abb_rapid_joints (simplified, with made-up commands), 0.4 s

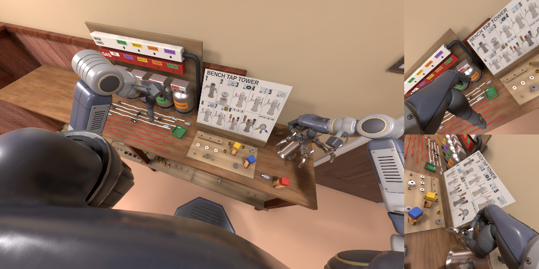R joints 64 61 -73 89 82 -69 -34, 523 -244 1016, 6 6 -100, 65 76 8, 0, tips 17 35 106, 19 55 108, 6 45 63, -10 43 56, -22 42 50. L joints 74 58 -50 130 60 -108 27, 382 295 1131, 0 0 -100, -100 0 0, 96, tips 15 12 123, 21 -106 124, 4 -106 125, -13 -107 122, -28 -104 102. Torso joints 660. Base. Camera 98 23 1507, 50 18 -85, 33 -94 0
T_ROB_R: MoveAbsJ [64.0,60.7,-72.8,89.1,81.9,-69.1,-34.4], v10, fine, tool0;
T_ROB_R: g_MoveTo 0.0;
T_ROB_R: Set_thumb [17.3,35.1,105.8];
T_ROB_R: Set_index [18.6,54.8,108.5];
T_ROB_R: Set_middle [6.2,44.6,62.6];
T_ROB_R: Set_ring [-10.4,43.3,55.5];
T_ROB_R: Set_little [-22.0,41.9,50.5];
T_ROB_L: MoveAbsJ [74.2,57.7,-50.0,129.6,59.9,-108.0,26.5], v10, fine, tool0;
T_ROB_L: g_MoveTo 96.0;
T_ROB_L: Set_thumb [15.0,12.0,123.1];
T_ROB_L: Set_index [21.1,-105.7,124.2];
T_ROB_L: Set_middle [4.0,-106.2,125.3];
T_ROB_L: Set_ring [-12.5,-106.9,121.5];
T_ROB_L: Set_little [-28.1,-104.4,102.2];
Set_torso [660.3];
Set_base [0.0,0.0,0.0];

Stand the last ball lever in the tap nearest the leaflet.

T_ROB_R: MoveAbsJ [64.0,60.6,-72.9,89.2,81.7,-69.0,-34.3], v10, fine, tool0;
T_ROB_R: g_MoveTo 10.6;
T_ROB_R: Set_thumb [17.3,28.7,106.3];
T_ROB_R: Set_index [17.5,64.6,107.9];
T_ROB_R: Set_middle [6.2,43.1,68.6];
T_ROB_R: Set_ring [-10.4,41.3,59.5];
T_ROB_R: Set_little [-22.0,40.4,54.0];
Set_base [0.0,0.2,0.0];
